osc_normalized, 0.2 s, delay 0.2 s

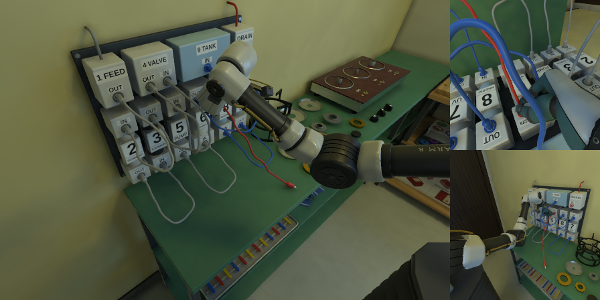R 623 -472 1085, 31 -84 -44, 37 53 -76, 0, tips 18 37 125, 16 53 126, 6 43 72, -10 40 64, -21 39 59. Base. Camera 436 169 1481, 17 -72 -67, -97 -24 1

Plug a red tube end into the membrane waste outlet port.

[0.014, -0.005, -0.003, 0.000, 0.000, 0.000, 1.00, -0.010, -0.055, 0.027, -0.013, 0.058, 0.031, 0.000, 0.000, 0.000, 0.000, 0.006, -0.003, -0.006, 0.006, -0.005, 0.000, 0.000, 0.000]
